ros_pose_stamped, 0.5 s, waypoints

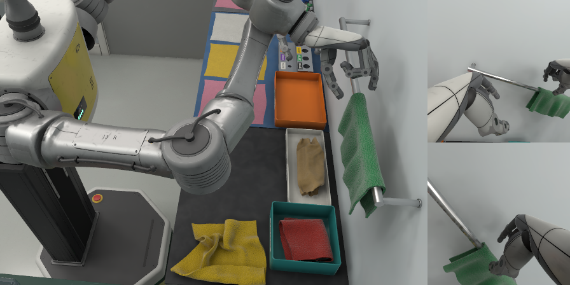R 765 -100 492, 36 -47 -80, 91 -2 42, 30, tips 13 19 134, 16 83 135, 7 47 81, -11 43 71. L 688 113 416, 22 -84 -49, -97 -16 -17, 35, tips 13 -15 134, 16 -86 136, 7 -47 80, -11 -44 72. Base. Camera 525 -720 1036, -5 64 -77, 100 7 0
right_pose: {position: {x: 0.7652, y: -0.1002, z: 0.4922}, orientation: {x: 0.713, y: 0.627, z: -0.021, w: 0.313}}
right_gripper: {position: 0.0296}
right_thumb: {thumb_x: 0.0134, thumb_y: 0.0190, thumb_z: 0.1341}
right_index: {index_x: 0.0165, index_y: 0.0825, index_z: 0.1353}
right_middle: {middle_x: 0.0070, middle_y: 0.0471, middle_z: 0.0806}
right_ring: {ring_x: -0.0106, ring_y: 0.0434, ring_z: 0.0714}
left_pose: {position: {x: 0.6882, y: 0.1133, z: 0.4160}, orientation: {x: 0.628, y: -0.591, z: 0.429, w: 0.267}}
left_gripper: {position: 0.0351}
left_thumb: {thumb_x: 0.0128, thumb_y: -0.0154, thumb_z: 0.1342}
left_index: {index_x: 0.0164, index_y: -0.0860, index_z: 0.1356}
left_middle: {middle_x: 0.0068, middle_y: -0.0474, middle_z: 0.0803}
left_ring: {ring_x: -0.0108, ring_y: -0.0436, ring_z: 0.0715}
base: {forward: 0.0000, left: 0.0000, turn_left: 0.000}

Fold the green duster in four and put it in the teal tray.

right_pose: {position: {x: 0.7711, y: -0.0998, z: 0.4898}, orientation: {x: 0.710, y: 0.645, z: -0.067, w: 0.274}}
right_gripper: {position: 0.0282}
right_thumb: {thumb_x: 0.0134, thumb_y: 0.0200, thumb_z: 0.1341}
right_index: {index_x: 0.0165, index_y: 0.0815, index_z: 0.1353}
right_ring: {ring_x: -0.0107, ring_y: 0.0435, ring_z: 0.0706}
left_pose: {position: {x: 0.6881, y: 0.1136, z: 0.4158}, orientation: {x: 0.628, y: -0.591, z: 0.429, w: 0.267}}
left_gripper: {position: 0.0352}
left_thumb: {thumb_x: 0.0131, thumb_y: -0.0157, thumb_z: 0.1342}
left_index: {index_x: 0.0164, index_y: -0.0856, index_z: 0.1356}
left_middle: {middle_x: 0.0066, middle_y: -0.0474, middle_z: 0.0799}
left_ring: {ring_x: -0.0108, ring_y: -0.0436, ring_z: 0.0712}
base: {forward: 0.0001, left: -0.0001, turn_left: 0.000}
